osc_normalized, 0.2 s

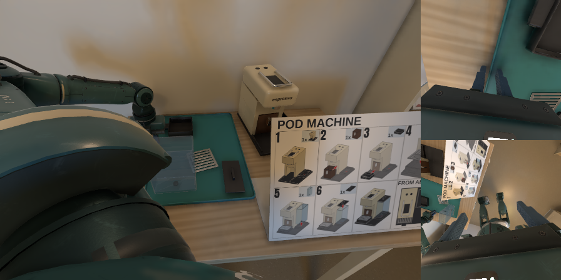R 411 -64 552, 0 0 -100, 0 -100 0, 110. L 254 599 18, 0 0 -100, 83 -56 -1, 22. Base. Head 50 41. Camera 83 65 506, 48 58 -66, 77 -64 0

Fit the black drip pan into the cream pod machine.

[0.000, 0.000, 0.000, 0.000, 0.000, 0.000, -1.00, -0.002, 0.000, -0.002, 0.005, -0.004, 0.000, 0.99, 0.000, 0.000, 0.000, 0.000, 0.000]
